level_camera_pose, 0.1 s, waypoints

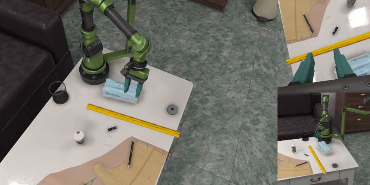R 41 839 537, -11 92 -37, -90 7 43, 44. Camera 1091, 7 84 54, 100 -8 0
R510710384489592463410507543044

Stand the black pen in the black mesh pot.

R509723376485584447406504533044
